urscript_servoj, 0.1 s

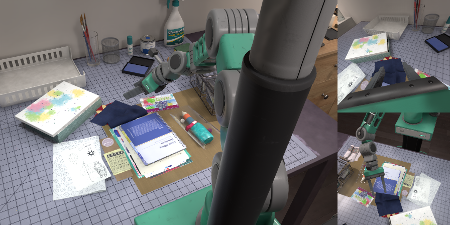R joints 22 34 25 79 -39 9 140, 700 -30 881, 59 43 -68, 58 -81 0, 60. Torso joints 536. Camera -202 325 1624, 65 -37 -66, -46 -89 4
servoj([0.3793, 0.6018, 0.4387, 1.3801, -0.6746, 0.1559, 2.4479])
rq_move(116)
set_torso([0.536])

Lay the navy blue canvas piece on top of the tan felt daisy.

servoj([0.3719, 0.6044, 0.4342, 1.3738, -0.6709, 0.1728, 2.4412])
rq_move(125)
